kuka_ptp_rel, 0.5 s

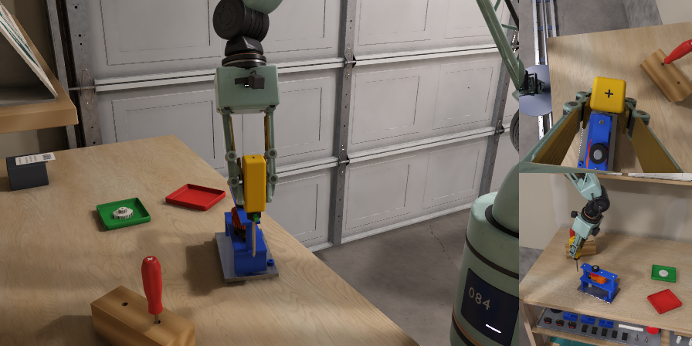R joints 40 25 122 30 47 -137, 537 -263 1085, 12 38 -92, 96 -29 0, 41. Torso joints 167. Camera 932 542 1482, -42 -83 -37, -89 45 0

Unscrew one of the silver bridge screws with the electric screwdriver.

PTP_REL {A1 1.22, A2 -5.41, A3 -5.10, A4 -4.15, A5 9.67, A6 5.34}
GRIP(31.5)
